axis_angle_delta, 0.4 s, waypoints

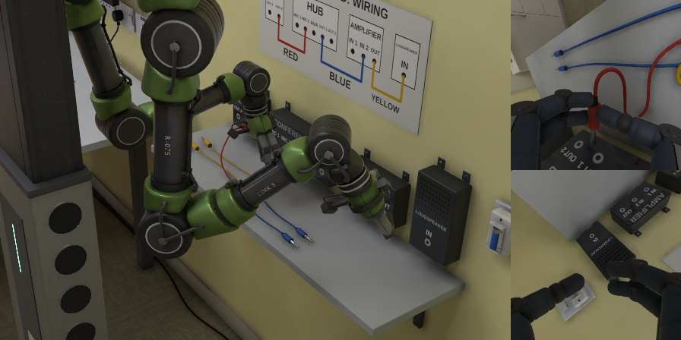R 410 -393 258, 72 22 -66, 23 82 53, 23, tips 0 -21 129, 12 19 131, -12 19 131. L 504 94 80, -10 -66 -74, 32 69 -65, 3, tips 0 9 124, 12 -10 130, -12 -13 131. Base. Camera -520 -1276 1070, 50 71 -50, 82 -57 1

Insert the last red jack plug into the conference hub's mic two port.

right position: 0.0 0.0 0.0; gripper: 2.3; thumb: 0.0 0.0 0.0; index: 0.0 0.0 0.0; middle: 0.0 0.0 0.0
left position: 0.9 5.8 -0.3; rotation: -0.32 0.40 0.86 16.7; gripper: 0.0; thumb: 0.0 -1.9 -1.4; index: 0.0 1.9 -1.4; middle: 0.0 2.2 -1.5
base: 0.0 0.0 0.0
